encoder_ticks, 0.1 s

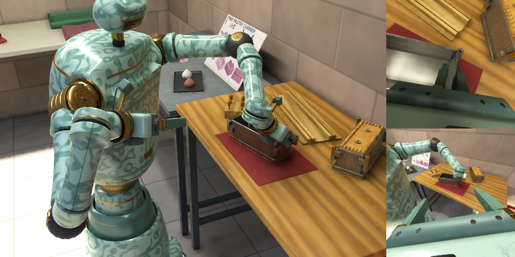R joints 41 46 26 121 -101 122 -73, 375 -279 333, 23 91 -35, 96 -16 22, 110. L joints 110 10 -120 83 -143 111 99, 588 158 64, 32 56 -76, 87 -48 1, 18. Torso joints 276. Base. Camera 797 -1020 799, -36 79 -50, 92 40 -4
2512,2574,2348,3424,904,3434,1214,110,3296,2162,688,2988,421,3315,3172,18,276,0,0,2048

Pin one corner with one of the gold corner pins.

2511,2574,2349,3425,905,3434,1214,110,3309,2163,690,2992,427,3321,3164,18,276,0,0,2048
